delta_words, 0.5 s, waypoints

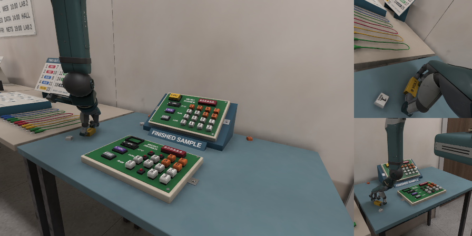R -325 267 626, -15 99 1, 1 0 100, 27, tips 16 17 107, 16 75 107, 7 44 71. Base. Camera 272, 2 29 96, 100 -5 0

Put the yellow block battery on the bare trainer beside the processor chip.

R left 4 up 1 away 3 tipaway 7 cw 27 tipleft 27 close 2t500501500i500499500m500500500 B500500500
